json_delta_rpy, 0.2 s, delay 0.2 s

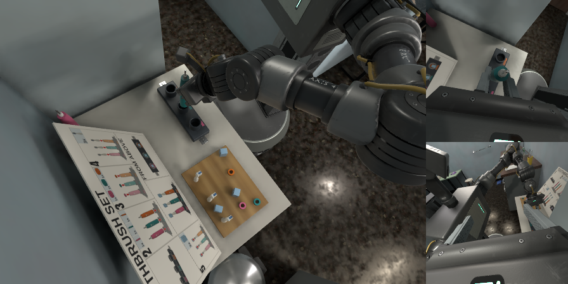R 350 -137 1288, -28 89 -35, 96 29 -5, 110. L 495 142 933, 22 -53 -82, -93 -37 -1, 26. Base. Camera 643 472 1500, -25 -26 -93, -90 43 12

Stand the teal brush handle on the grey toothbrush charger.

{"left": {"position": {"x": 0.4, "y": 0.0, "z": -7.5}, "grip": 0.00}}
